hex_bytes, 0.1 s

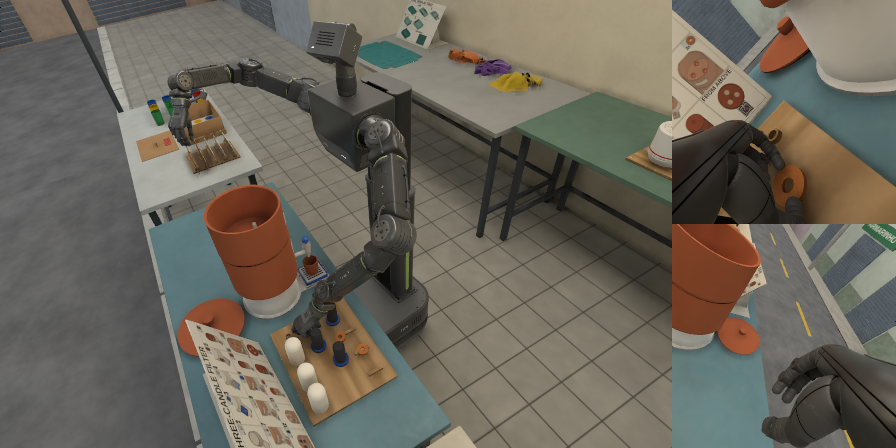R -610 672 1275, 0 100 0, -19 0 -98, 22, tips 13 22 105, 20 57 105, 5 56 105, -8 34 56, -18 33 50. L -220 1128 745, 0 100 0, 94 0 35, 19, tips 13 -15 92, 15 -56 92, 5 -37 55, -8 -34 49, -18 -34 44. Base. Camera 1858, -7 66 75, 99 11 0

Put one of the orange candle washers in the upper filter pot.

800800800800800800B8C8008008008008008008008008008008008008008008007F47F97C8800800800F39800800800800800800800800800800800800800800800800800800
